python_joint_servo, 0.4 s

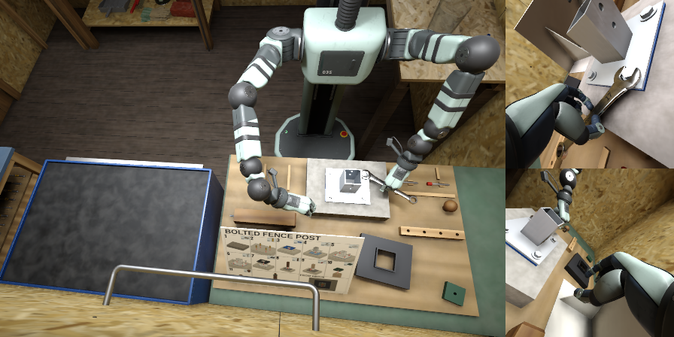R joints 106 24 46 53 -12 -57 -79, 637 -92 192, 6 33 -94, 15 93 34, 15, tips 13 20 105, 13 59 106, 6 37 62, -8 34 56. L joints 136 17 -2 118 -15 13 -45, 499 201 85, 4 1 -100, -87 49 -3, 7, tips 16 -24 91, 17 -50 93, 6 -38 53, -9 -36 47. Torso joints 707. Base. Camera 889 -161 1136, -38 -12 -92, -10 99 -9
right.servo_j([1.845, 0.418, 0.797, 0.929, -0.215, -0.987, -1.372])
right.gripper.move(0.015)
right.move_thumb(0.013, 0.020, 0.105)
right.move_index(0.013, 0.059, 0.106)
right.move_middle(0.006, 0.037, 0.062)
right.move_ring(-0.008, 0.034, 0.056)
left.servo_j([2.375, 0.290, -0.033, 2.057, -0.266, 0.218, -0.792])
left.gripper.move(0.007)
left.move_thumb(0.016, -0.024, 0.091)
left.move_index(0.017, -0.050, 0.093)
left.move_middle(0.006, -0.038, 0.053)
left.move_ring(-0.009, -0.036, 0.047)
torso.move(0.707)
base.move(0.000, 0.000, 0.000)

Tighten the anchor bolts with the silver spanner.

right.servo_j([1.843, 0.418, 0.798, 0.927, -0.215, -0.988, -1.372])
right.move_middle(0.005, 0.037, 0.062)
left.servo_j([2.362, 0.293, -0.034, 2.020, -0.294, 0.163, -0.842])
left.gripper.move(0.000)
left.move_thumb(0.017, -0.038, 0.083)
left.move_index(0.017, -0.038, 0.085)
